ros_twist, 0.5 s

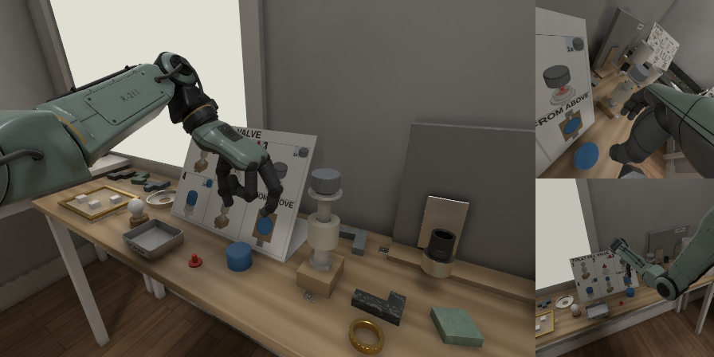R 594 137 173, 0 0 -100, 38 -93 0, 65, tips 19 14 149, 30 98 150, 8 98 150, -13 49 80. Base. Camera 298 -230 416, 64 67 -38, 71 -70 -4

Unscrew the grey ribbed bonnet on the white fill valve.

twist: {linear: {x: 0.024, y: -0.111, z: 0.174}, angular: {x: 0.01, y: 0.00, z: 0.15}}
gripper: {position: 0.062}
thumb: {thumb_x: 0.000, thumb_y: 0.001, thumb_z: -0.002}
index: {index_x: 0.002, index_y: -0.001, index_z: 0.000}
middle: {middle_x: 0.000, middle_y: 0.000, middle_z: 0.000}
ring: {ring_x: 0.000, ring_y: 0.000, ring_z: 0.002}
cmd_vel: {linear: {x: 0.000, y: 0.000}, angular: {z: 0.000}}
